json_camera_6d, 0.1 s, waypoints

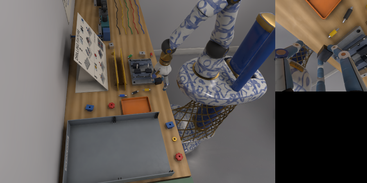R 127 -62 1098, -9 61 79, -39 -75 53, 64, tips 0 -61 147, 26 14 153, -26 13 153. Base. Camera 910, 7 -60 -79
{"arm": {"position": [0.127, -0.062, 1.098], "rotation": [-0.914, 0.264, -0.307, -0.394, -0.751, 0.530], "gripper": 0.064, "thumb": [0.000, -0.061, 0.147], "index": [0.026, 0.014, 0.153], "middle": [-0.026, 0.013, 0.153]}, "base": [0.000, 0.000, 0.000]}

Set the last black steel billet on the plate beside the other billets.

{"arm": {"position": [0.122, -0.091, 1.094], "rotation": [-0.747, 0.482, -0.457, -0.656, -0.641, 0.397], "gripper": 0.050, "thumb": [0.000, -0.060, 0.146], "index": [0.017, 0.012, 0.151], "middle": [-0.017, 0.011, 0.152]}, "base": [0.000, 0.000, 0.000]}
